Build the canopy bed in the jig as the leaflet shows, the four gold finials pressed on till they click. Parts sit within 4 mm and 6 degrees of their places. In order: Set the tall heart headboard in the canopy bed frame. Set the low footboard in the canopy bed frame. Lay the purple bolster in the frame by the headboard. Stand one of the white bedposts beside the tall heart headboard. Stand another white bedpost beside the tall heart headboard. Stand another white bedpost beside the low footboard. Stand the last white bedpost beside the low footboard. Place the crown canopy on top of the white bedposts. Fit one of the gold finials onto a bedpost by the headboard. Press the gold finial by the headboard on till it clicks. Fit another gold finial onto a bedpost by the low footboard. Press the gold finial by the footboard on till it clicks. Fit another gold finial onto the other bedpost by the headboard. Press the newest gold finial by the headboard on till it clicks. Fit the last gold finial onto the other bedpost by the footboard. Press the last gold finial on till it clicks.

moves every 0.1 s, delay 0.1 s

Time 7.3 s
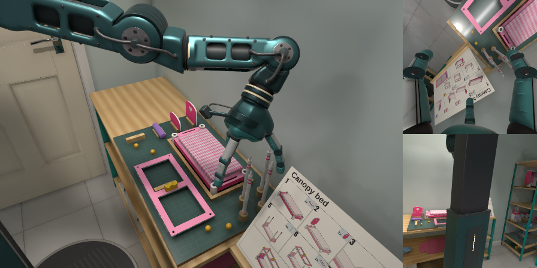C538 R527609365500600500570500571148t500416653i573542653m427542653e474543383

R500500503
hold
hold
hold
hold
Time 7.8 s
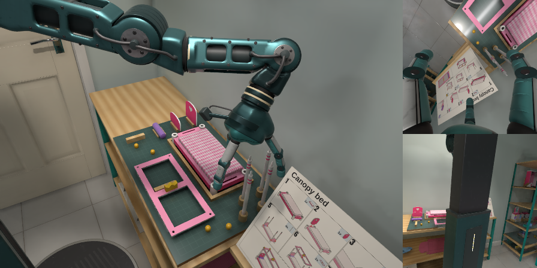C538 R527609366500600500570500571148t500416653i573542653m427542653e474543383

R502502509500494500500t500504500i497498500m503498500
R505504521499487499500t500509500i492495500m508495500
R508506533499481499500t500512500i490494500m510494500
R510508541499476499500t500510500i491495500m509495500
R511509545499472498500t500508500i491495500m509495500
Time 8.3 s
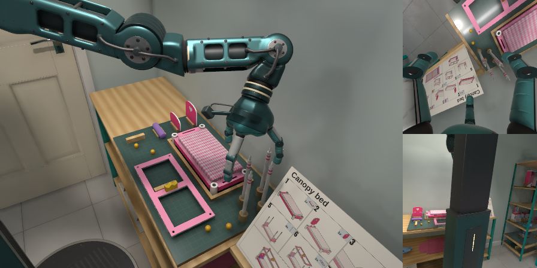C538 R530611376501600499552500585131t500426653i564537653m436537653e473549389

R511510547499471497500t500505500i491495500m509495500
R508509548500471497500t500505500i491495500m509495500
R504508549500470498500t500506500i491495500m509495500
R499507551500470498500t500507500i491495500m509495500
R493506552500471497500t500508500i490494500m510494500
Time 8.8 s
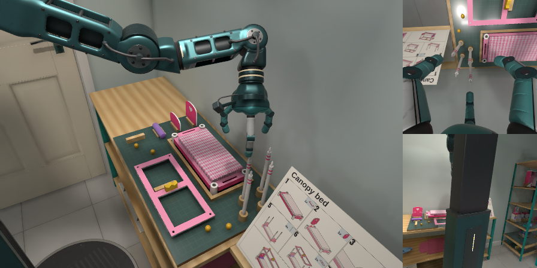C538 R534616406505600500493500600102t500437653i550529653m450529653e465561408

R487506552501472497500t500508500i490494500m510494500
R482504551501473498500t500508500i490494500m510494500
R480503550501473498500t500508500i490494500m510494500
R479503550502473498500t500508500i489494500m511494500
R479504550502474498500t500509500i489494500m511494500
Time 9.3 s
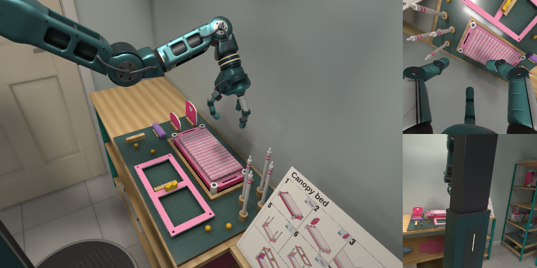C538 R526618431508600505447501585075t500448653i537521653m463521653e454574417

R480504550502474499500t500512500i489494500m511494500
R480503550502473499500t500512500i494496500m506496500
R479503550502473499500t500513500i495497500m505497500
R479503550502474499500t500513500i496498500m504498500
R480503550502474499500t500503499i495497498m505497498
